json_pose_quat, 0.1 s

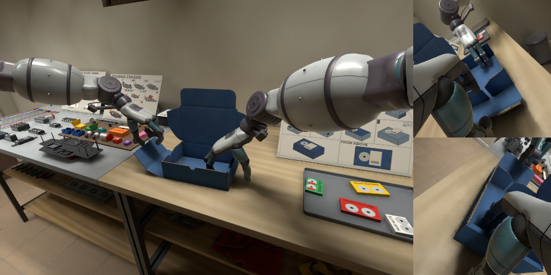R 635 -102 878, 1 -8 -100, -7 99 -8, 101, tips 22 -2 153, 30 118 154, 6 120 154. L 636 211 938, 3 -20 -98, -9 98 -20, 32, tips 23 -22 137, 24 -95 139, 9 -55 93. Base. Camera 116 -264 1279, 82 38 -43, 40 -92 -4
{"right": {"position": [0.635, -0.102, 0.878], "rotation": [0.005, -0.036, 0.999, -0.040], "gripper": 0.101, "thumb": [0.022, -0.002, 0.153], "index": [0.030, 0.118, 0.154], "middle": [0.006, 0.120, 0.154]}, "left": {"position": [0.636, 0.211, 0.938], "rotation": [0.009, -0.044, 0.994, -0.101], "gripper": 0.032, "thumb": [0.023, -0.022, 0.137], "index": [0.024, -0.095, 0.139], "middle": [0.009, -0.055, 0.093]}, "base": [0.000, 0.000, 0.000]}

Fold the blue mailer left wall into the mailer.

{"right": {"position": [0.634, -0.105, 0.864], "rotation": [-0.002, -0.037, 0.997, -0.066], "gripper": 0.100, "middle": [0.006, 0.117, 0.156]}, "left": {"position": [0.639, 0.195, 0.952], "rotation": [0.008, -0.043, 0.994, -0.101], "gripper": 0.031, "thumb": [0.023, -0.024, 0.137]}}
